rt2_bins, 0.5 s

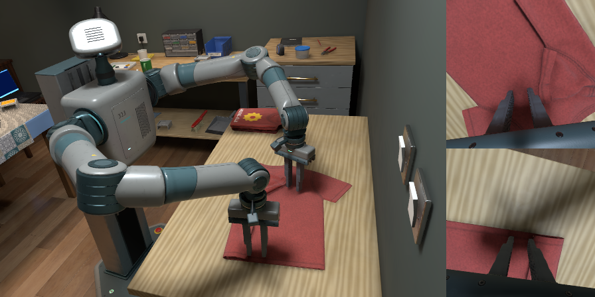R 663 -248 826, 0 0 -100, -98 -18 0, 30. L 693 72 827, 0 0 -100, -93 36 0, 30. Base. Camera 916 -883 1572, -39 77 -51, 91 39 -10

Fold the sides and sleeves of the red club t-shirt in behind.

0 136 130 155 127 127 128 189 136 125 155 128 129 128 187 128 128 128
